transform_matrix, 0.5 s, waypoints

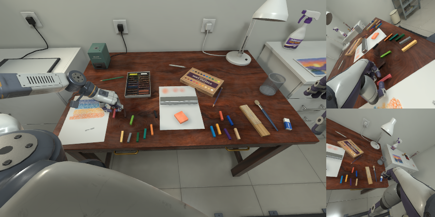R 449 -168 1081, 0 0 -100, 100 0 0, 96, tips 15 -12 123, 21 106 124, 4 106 125, -13 107 122, -28 104 102. L 382 457 760, 2 -3 -100, -53 85 -4, 6, tips 18 -32 107, 18 -62 108, 6 -43 74, -10 -40 66, -21 -39 60. Base. Camera 116 36 1325, 55 30 -78, 47 -88 0
right matrix: -0.001 1.000 -0.001 0.449 1.000 0.001 0.000 -0.168 0.000 -0.001 -1.000 1.081; gripper: 0.096; thumb: 0.015 -0.012 0.123; index: 0.021 0.106 0.124; middle: 0.004 0.106 0.125; ring: -0.013 0.107 0.122; little: -0.028 0.104 0.102
left matrix: -0.846 -0.533 0.025 0.382 -0.534 0.845 -0.030 0.457 -0.005 -0.039 -0.999 0.760; gripper: 0.006; thumb: 0.018 -0.032 0.107; index: 0.018 -0.062 0.108; middle: 0.006 -0.043 0.074; ring: -0.010 -0.040 0.066; little: -0.021 -0.039 0.060
base: 0.000 0.000 0.000

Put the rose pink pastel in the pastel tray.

right matrix: 0.000 1.000 -0.001 0.449 1.000 0.000 0.000 -0.168 0.000 -0.001 -1.000 1.080
left matrix: -0.845 -0.534 0.025 0.376 -0.534 0.845 -0.031 0.454 -0.005 -0.039 -0.999 0.752; thumb: 0.018 -0.031 0.107; middle: 0.006 -0.044 0.073; ring: -0.010 -0.041 0.066; little: -0.021 -0.039 0.059
